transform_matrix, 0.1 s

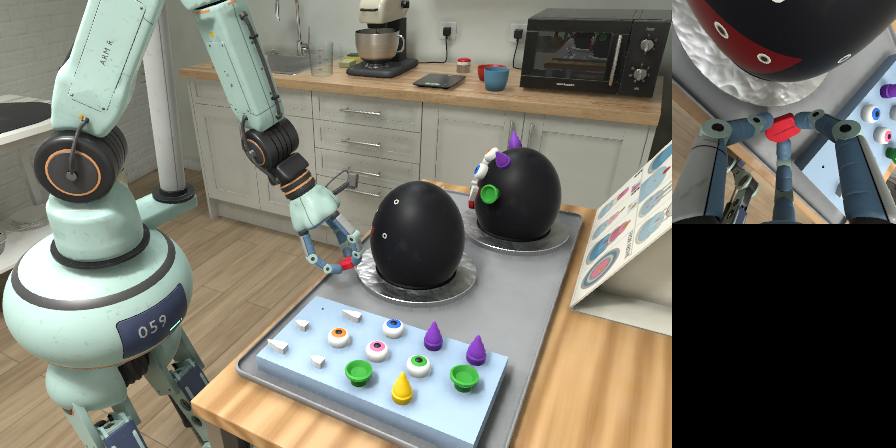R 337 236 66, 50 13 -85, 42 -90 11, 28, tips 0 -22 145, 18 11 145, -19 11 146. Base. Camera 776 -423 561, -51 72 -47, 83 56 -4
matrix: 0.753 0.422 0.504 0.337 0.418 -0.899 0.129 0.236 0.508 0.114 -0.854 0.066; gripper: 0.028; thumb: 0.000 -0.022 0.145; index: 0.018 0.011 0.145; middle: -0.019 0.011 0.146
base: 0.000 0.000 0.000

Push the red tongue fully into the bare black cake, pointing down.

matrix: 0.683 0.356 0.638 0.319 0.416 -0.907 0.060 0.261 0.600 0.224 -0.768 0.066; gripper: 0.013; thumb: 0.000 0.004 0.130; index: -0.013 -0.007 0.122; middle: 0.014 -0.009 0.122
